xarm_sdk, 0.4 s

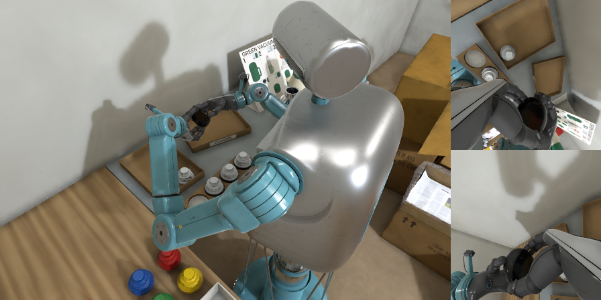R 431 -52 1138, 1 100 5, 91 2 -42, 69, tips 15 5 124, 21 89 125, 4 89 125. L 432 -36 1137, 6 -100 -2, -1 -2 100, 71, tips 16 -4 124, 21 -91 126, 4 -90 125. Base. Camera -115 601 1796, 41 -59 -70, -83 -56 -1
right.set_servo_cartesian([430.9, -51.9, 1137.7, -82.6, -65.2, -7.1])
right.set_gripper_position(612)
right.move_thumb(14.9, 5.1, 124.5)
right.move_index(21.5, 89.1, 125.5)
right.move_middle(4.1, 89.5, 125.3)
left.set_servo_cartesian([431.7, -36.2, 1137.1, 90.9, -0.4, 3.5])
left.set_gripper_position(632)
left.move_thumb(15.5, -4.1, 124.3)
left.move_index(21.3, -90.7, 125.7)
left.move_middle(4.0, -90.3, 125.2)
base.move(0.0, 0.0, 0.0)

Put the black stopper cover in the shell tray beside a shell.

right.set_servo_cartesian([430.9, -51.9, 1137.9, -82.5, -65.2, -7.2])
right.set_gripper_position(633)
right.move_thumb(14.8, 3.6, 124.4)
right.move_index(21.2, 90.4, 125.4)
right.move_middle(4.3, 90.6, 125.4)
left.set_servo_cartesian([431.7, -36.2, 1137.0, 91.0, -0.4, 3.5])
left.set_gripper_position(485)
left.move_thumb(15.4, -22.3, 123.4)
left.move_index(20.4, -80.2, 125.7)
left.move_middle(3.9, -82.2, 124.3)
base.move(0.0, -0.1, 0.0)
